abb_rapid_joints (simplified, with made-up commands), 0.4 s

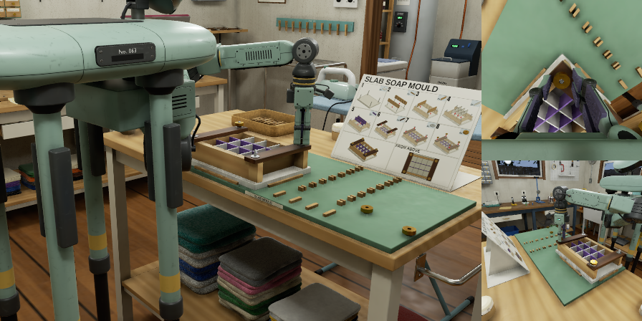R joints -49 113 75 106 64 97 -10, 663 -75 965, 0 0 -100, -79 -62 0, 37. Torso joints 584. Base. Camera -531 -917 1354, 71 64 -31, 67 -74 1
MoveAbsJ [-48.7,112.8,74.8,106.1,63.9,97.2,-10.2], v10, fine, tool0;
g_MoveTo 37.0;
Set_torso [584.3];
Set_base [0.0,0.0,0.0];

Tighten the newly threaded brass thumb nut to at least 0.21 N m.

MoveAbsJ [-48.8,113.4,75.3,106.0,63.4,96.7,-64.7], v10, fine, tool0;
Set_base [-0.1,-0.1,0.0];
